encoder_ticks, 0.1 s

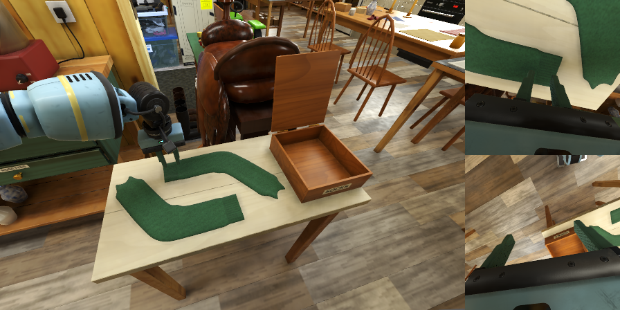R joints 51 114 10 129 128 -99 39, 296 -382 319, 0 0 -100, 0 100 0, 110. L joints 126 26 -110 79 -81 74 -114, 595 165 56, 0 0 -100, -27 96 0, 30. Torso joints 371. Base. Head -3 47. Camera 207 -4 492, 68 -4 -73, -5 -100 0
2626,3342,2158,3514,3501,923,2496,110,3480,2346,793,2943,1125,2889,748,30,371,0,0,2048,2013,2583

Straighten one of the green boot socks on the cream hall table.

2626,3341,2158,3514,3501,924,2496,110,3442,2334,785,2919,1108,2862,738,30,371,0,0,2048,2013,2583
